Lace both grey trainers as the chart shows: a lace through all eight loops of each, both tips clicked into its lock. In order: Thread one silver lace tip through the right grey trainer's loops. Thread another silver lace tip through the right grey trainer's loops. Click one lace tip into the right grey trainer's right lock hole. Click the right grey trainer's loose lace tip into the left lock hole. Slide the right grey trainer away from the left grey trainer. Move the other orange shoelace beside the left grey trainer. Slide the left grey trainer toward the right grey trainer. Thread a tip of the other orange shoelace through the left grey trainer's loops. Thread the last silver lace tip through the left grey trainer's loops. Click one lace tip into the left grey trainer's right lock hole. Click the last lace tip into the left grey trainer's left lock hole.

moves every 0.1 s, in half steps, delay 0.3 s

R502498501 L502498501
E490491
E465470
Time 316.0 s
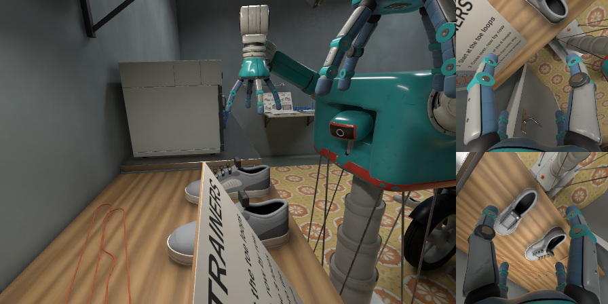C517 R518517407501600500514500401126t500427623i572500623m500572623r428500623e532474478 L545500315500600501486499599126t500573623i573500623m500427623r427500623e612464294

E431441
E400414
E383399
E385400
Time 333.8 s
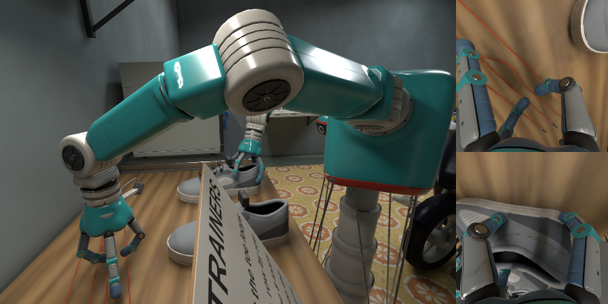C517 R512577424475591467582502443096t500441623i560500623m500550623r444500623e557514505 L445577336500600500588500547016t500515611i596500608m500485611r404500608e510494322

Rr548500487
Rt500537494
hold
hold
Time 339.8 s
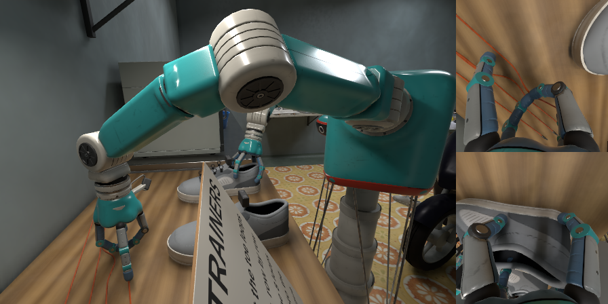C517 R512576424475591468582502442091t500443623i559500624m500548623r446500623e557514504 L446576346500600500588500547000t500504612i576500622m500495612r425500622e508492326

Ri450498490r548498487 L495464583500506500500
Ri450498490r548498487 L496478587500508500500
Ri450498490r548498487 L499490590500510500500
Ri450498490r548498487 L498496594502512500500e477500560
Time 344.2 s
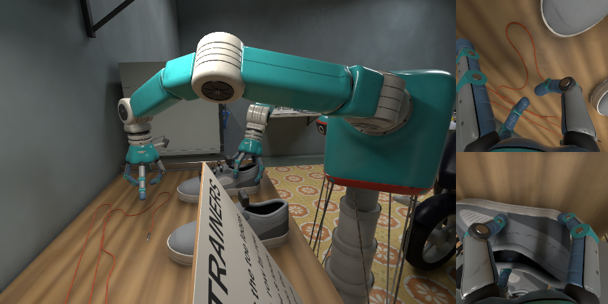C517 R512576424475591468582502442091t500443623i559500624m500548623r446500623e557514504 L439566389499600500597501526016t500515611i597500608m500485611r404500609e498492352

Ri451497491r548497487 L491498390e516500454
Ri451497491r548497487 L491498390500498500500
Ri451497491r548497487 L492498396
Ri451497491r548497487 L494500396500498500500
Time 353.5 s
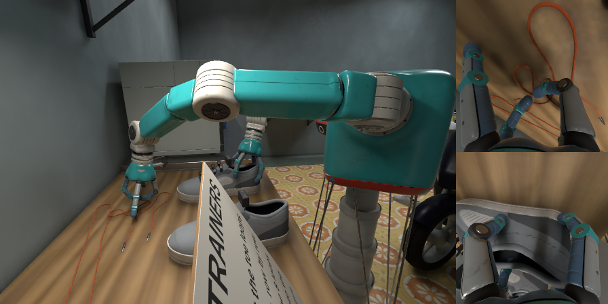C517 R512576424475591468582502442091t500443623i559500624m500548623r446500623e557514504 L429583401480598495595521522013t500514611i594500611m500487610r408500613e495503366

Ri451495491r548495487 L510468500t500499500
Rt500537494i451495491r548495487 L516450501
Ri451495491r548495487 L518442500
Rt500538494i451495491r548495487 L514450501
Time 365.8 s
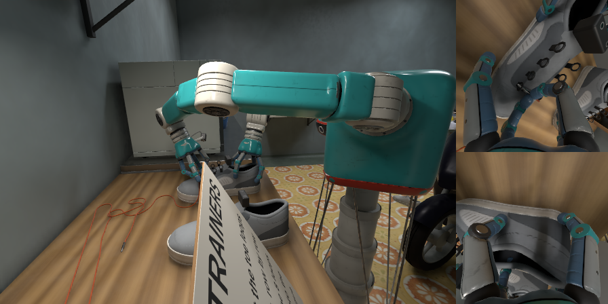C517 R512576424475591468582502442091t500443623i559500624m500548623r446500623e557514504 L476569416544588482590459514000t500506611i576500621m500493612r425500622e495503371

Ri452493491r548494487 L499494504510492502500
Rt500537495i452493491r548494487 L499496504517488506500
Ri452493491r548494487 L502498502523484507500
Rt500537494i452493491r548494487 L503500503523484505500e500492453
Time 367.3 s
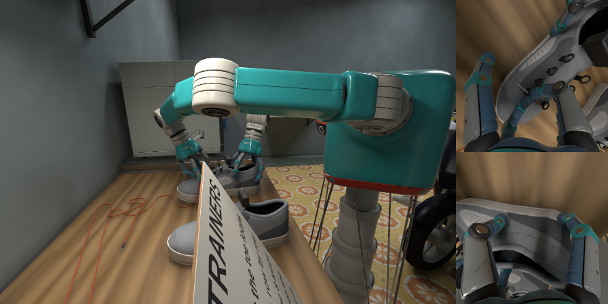C517 R512576424475591468581502442091t500443623i559500624m500548623r446500623e557514504 L476570420540591504590460519000t500505611i576500621m500493612r425500622e495502362

Rt500537495i452493491r549494487 L504498493t500507501i510500493m500493501r489500492
Rt500537494i453493491r549494487 L503498488t500503501
Ri453493491r548494487 L503500486m500498500
Ri452493491r548493487 L503500488r499500499
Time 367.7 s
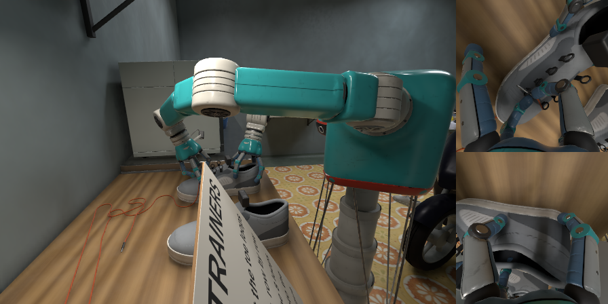C517 R512576424475591468581502442091t500443623i559500624m500548623r446500623e557514504 L476570419540591505589459519008t500511611i593500611m500490610r409500613e496502360

Rt500538494i453493491r548493487 L504498493
Ri453493491r549493487 L503498497
Ri453493491r549493487
Ri453493491r549493487 Lr498500498
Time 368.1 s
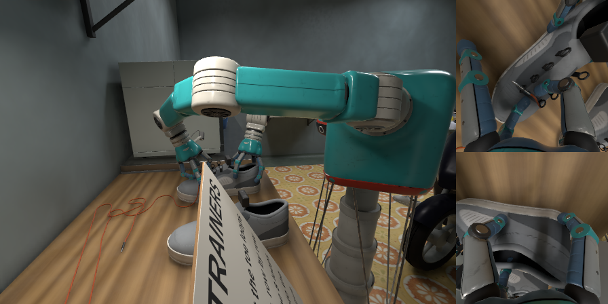C517 R512576424475591468581502442091t500443623i559500624m500548623r446500623e557514504 L476571417540591505589460519013t500513611i595500610m500487611r404500609e496502358

Rt500537495i453493491r549493487
Ri453493491r549493487
Rt500537494i453493491r548493487 Lt500497500m500503500
Rt500538494i453493491r548493487 Lt500495500m500504500r499500499
Ri453493491r548493487 Lt500495500m500504500
Ri453493491r549493487 Lt500495500m500505500
Ri453493491r549493487 Lt500495500m500505500r498500498
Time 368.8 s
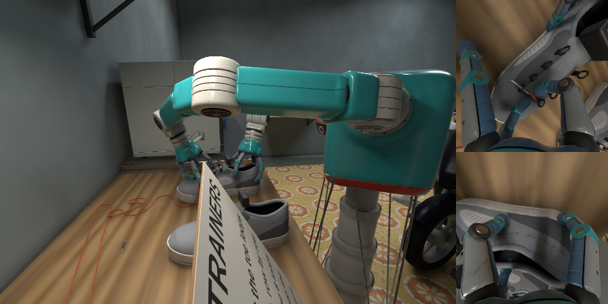C517 R512576424475591468581502442091t500443623i559500624m500548623r446500623e557514504 L476571417540591505589460519011t500512611i595500610m500488611r405500610e496501358

Ri453493491r549493487 Lt500495500m500505500
Rt500537495i453493491r549493487 Lt500495500m500505500
Ri453493491r549493487 Lt500494499m500507500
Rt500537494i453493491r549493487 Lt500495498m500506500
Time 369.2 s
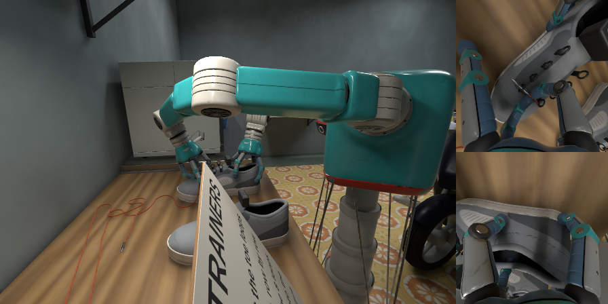C517 R512576424475591468581502442091t500443623i559500624m500548623r446500623e557514504 L476571417540591505589460519001t500506612i595500610m500492611r406500610e496501358

Rt500538494i453493491r548493487 Lt500491492i500500499m500513490r499500499
Ri453493491r549493487 Lt500483484i498500502m500522478r501500501
Ri453493491r549493487 Lt500480478i496500504m500527468r504500503
Rt500537494i453493491r549493486 Lt500481481i495500504m500525471r505500504
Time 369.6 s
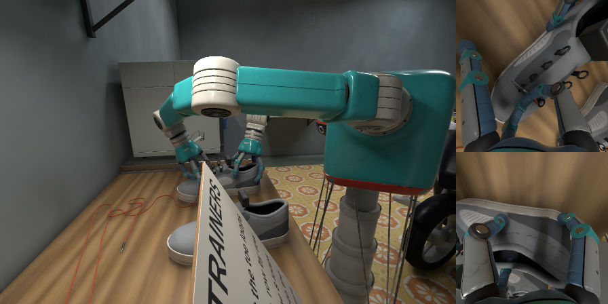C517 R512576424475591468581502442091t500443623i559500624m500548623r446500623e557514504 L476571417540591505589460519000t500504614i595500610m500494614r406500611e496501358

Ri453493491r549493486 L502496500i495500504r505500504
Ri453493491r549493487 L502496502i495500504r506500504
Ri453493491r548493487 L499494506r504500503
Rt500538494i453493491r548493487 L498494510
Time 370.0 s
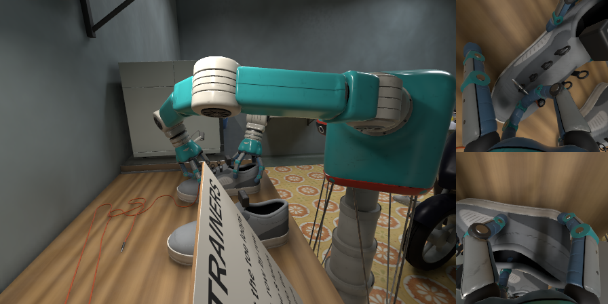C517 R512576424475591468581502442091t500443623i559500624m500548623r446500623e557514504 L476571417540591505589460519000t500502612i590500614m500496612r410500614e496501358

Ri453493491r549493487 L500496510i498500501r503500502
Ri453493491m500459487r549493487 L500496510r501500501
Rt500537494i453493491r549493486
Ri453493491r549493486 Li497500502
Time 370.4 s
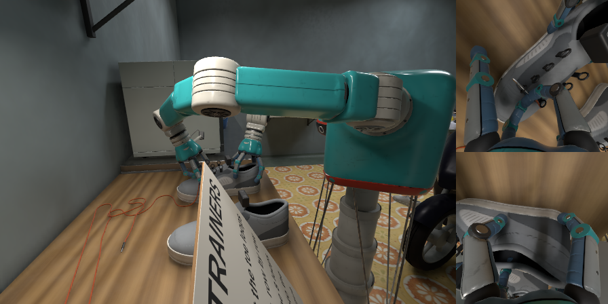C517 R512576424475591468581502442091t500443623i559500624m500548623r446500623e557514504 L476571419540591505589459519000t500502612i586500617m500495612r414500617e495502360

Rt500538494i453493491r548493487 Li496500502
Ri453493491r548493487
Ri453493491r549493487
Rt500537495i453493491r549493487 Li497500501
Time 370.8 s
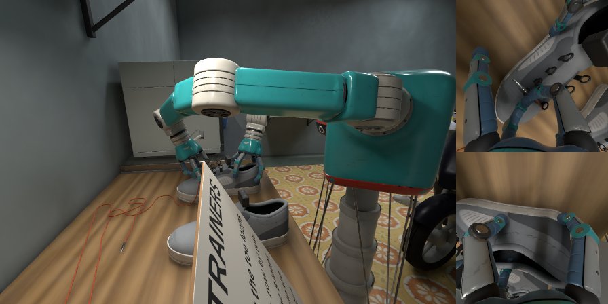C517 R512576424475591468581502442091t500443623i559500624m500548623r446500623e557514505 L476570419540591505589459519000t500502612i583500618m500495612r416500618e495502361

Ri453493491r549493487
Rt500537494i453493491r549493486 L500498500498498500500t500487486i502500499m500520479r497500498
Rt500538494i453493491r548493486 L500496498498496500500t500499494i510500494m500506491
Ri453493491r548493486 L499488496502496500500t500509499i514500491m500494498r491500494
Ri453493491r549493487 L495478497506498501500t500511500i513500491m500491500
Ri453493491r548493487 L491482514496500499500t500510500i509500493m500491501
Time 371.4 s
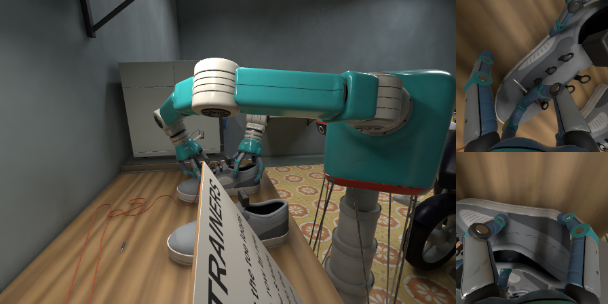C517 R512576424475591468581502442091t500443623i559500624m500548623r446500623e557514505 L476571419541591505589459520000t500502612i580500620m500495612r415500618e495502361

Ri453493491r548493487 L491494533480500496500t500504500i506500495m500495501
Rt500537495i453492491r548493487 L500510531477500495500r497500497
Ri453492491r549493487 L508518510482500496500t500499500r497500497
Rt500539494i453492491r548493487 L509516496490500498500t500499500m500501500r497500497
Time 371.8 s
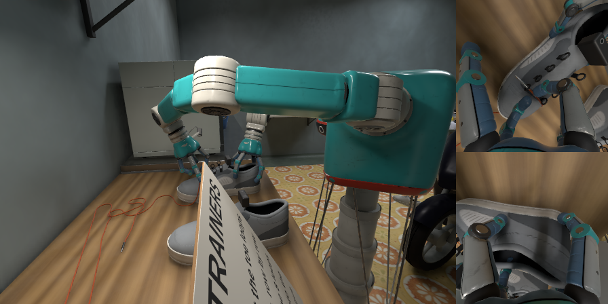C517 R512576424475592468582502442091t500443623i559500624m500548623r446500623e557514505 L475568420540591506589459521012t500513611i593500611m500488611r410500614e495501362

Rt500538494i453492491r548493487 Lr497500497
Rt500537495i453492491r548493487
Rt500538494i453492491r549493486
Ri453492491r549493487
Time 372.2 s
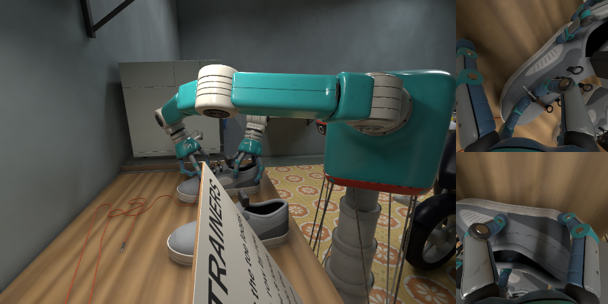C517 R512576424475592468582502442091t500443623i559500624m500548623r446500623e557514504 L475571423543590493587460527014t500513611i596500608m500487611r410500614e495504372

Ri453492491r548493487
Ri453492491r548493487
Ri453492491r548493487 L500496498
Ri453492491r549493486 Lt500497500m500503500r494500495
Ri453492491r549493487 Lt500495500m500505500
Ri453492491r548493487
Ri453492491r548493487 Lt500495500m500505500r497500497
Ri453492491r548493487 Lt500495500m500505500
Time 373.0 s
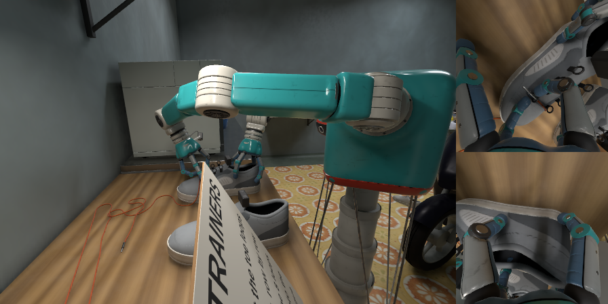C517 R512576424475591468582502442091t500443623i559500624m500548623r446500623e557514504 L475571423543590493588460527010t500512611i596500608m500488611r408500612e495504372

Ri453492491r548493487 L502498498t500495500m500505500
Ri453492491r548493487 Lt500498498m500505497
Ri453492491r548493487 Lt500497496i498500502m500506494r499500499
Ri453492491r548493487 Li497500503
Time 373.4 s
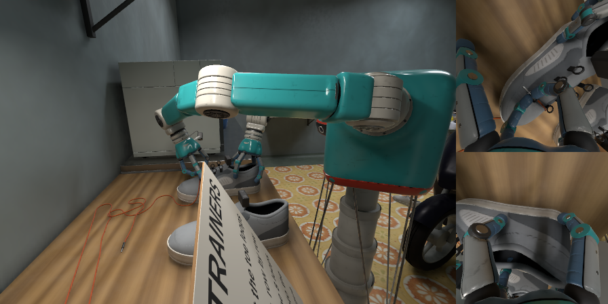C517 R512576424475591468582502442091t500443623i559500624m500548623r446500623e557514504 L475571423543590493588460527001t500507611i596500608m500492612r406500610e495504372

Ri453492491r548493487 L502498498i496500503r499500499
Ri453492491m500459488r548493487 Lt500496497i496500503m500506495r500500499
Ri453492491r548493487 Li496500503m500508495r501500501
Ri453492491r548493487 Lt500495496i495500504m500508494r501500501
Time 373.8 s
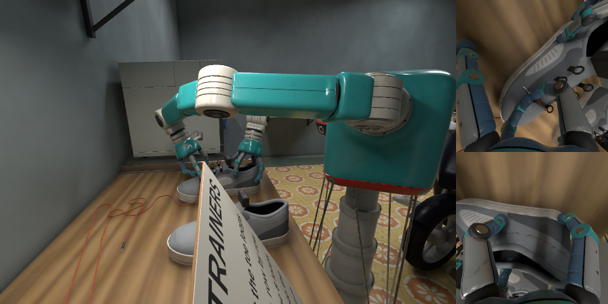C517 R512576424475592468582502442091t500443623i559500624m500548623r446500623e557514504 L475571423543590493588460527000t500506611i595500610m500493611r407500612e495504372

Ri453492491r548493487 Lt500494496i495500504m500509494r501500501
Ri453492491r548493487 Li494500504m500510493r502500501
Ri453492491r548493487
Ri453492491r548493487 L502496498t500493494i495500503m500512491r502500502
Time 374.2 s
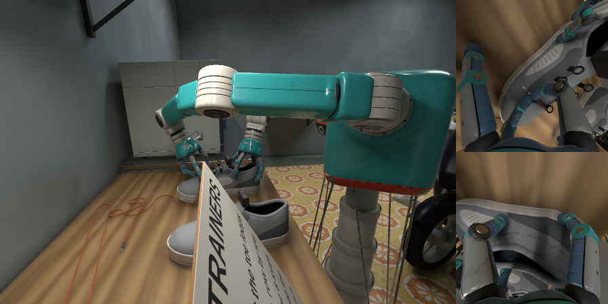C517 R512576424475592468582502442091t500443623i559500624m500548623r446500623e557514504 L475571423543590493588460527000t500506611i589500614m500493611r410500614e495504372

Ri453492491r548493487 Lt500492494i495500503m500513490r506500504
Ri453492491r548493487 Li494500503
Ri453492491r548493487
Ri453492491r548493487 Li496500502r503500502
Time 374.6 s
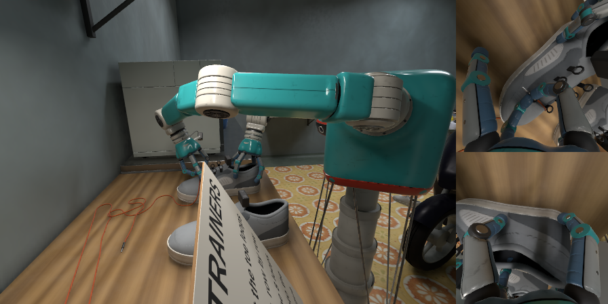C517 R512576424475592468582502442091t500443623i559500624m500548623r446500623e557514504 L475571423543590493588460527000t500506611i583500618m500493611r413500616e495504372

Ri453492491r548493487 L502498502
Ri453492491r548493487 L500498510i497500501
Ri453492491r549493487 L499496516500500502500
Ri453492491r548493487 L499492516501500504500r499500499
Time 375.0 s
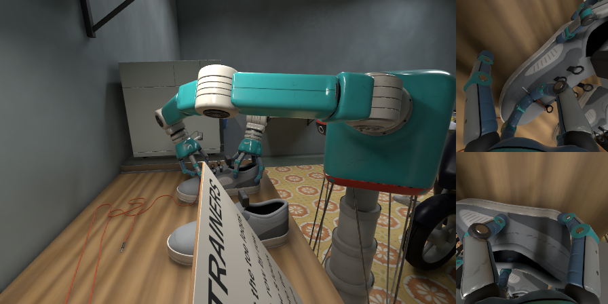C517 R512576424475592468582502442091t500443623i559500624m500548623r446500623e557514504 L475571423543590493588460527000t500506611i578500621m500493611r418500619e495504372

Ri453492491r548493487 L497484516502500509500
Ri453492491r549493487 L497476522503502513500
Ri453492491r548493487 L497466534508502520500t500492493m500514489r502500501
Ri453492491r548493487 L495460544516502528500t500492494m500513490r503500502
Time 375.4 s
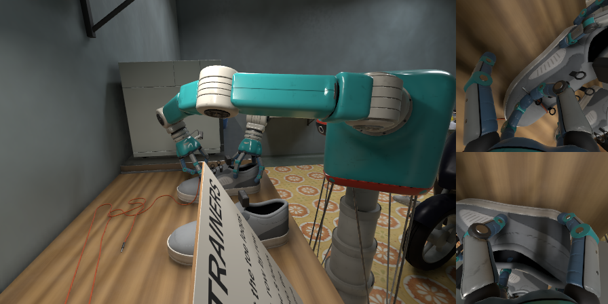C517 R512576424475591468582502442091t500443623i559500624m500548623r446500623e557514504 L474570427541591494589462526000t500506611i575500622m500493611r419500619e496504375

Ri453492491r548493487 L492456547523500534500
Ri453492491r548493487 L491456549527500536500e507452475
Ri453492491r548493487 L492460545525500534500r500500499
Ri453492491r548492487 L495470532519500525500
